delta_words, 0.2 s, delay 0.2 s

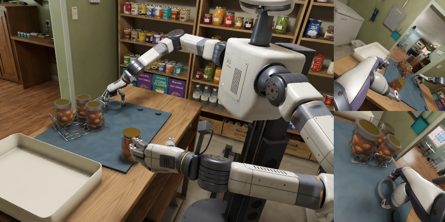R -235 557 1146, -3 100 0, -98 -3 -20, 66, tips 15 6 125, 24 86 125, 6 86 125, -9 40 58, -21 41 52. L -8 395 582, -22 26 94, 97 0 23, 96, tips 15 9 124, 21 -102 125, 4 -102 126, -13 -103 122, -27 -99 105. Base. Camera 623, 4 45 89, 100 -8 0

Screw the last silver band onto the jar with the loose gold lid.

R right 23 up 72 near 59 ccw 16 tipleft 2 close 15t501521498i499491500m500488498r499501499l500500500 L right 0t500500500i500500500m500500500r500500500l499497498 B500500500
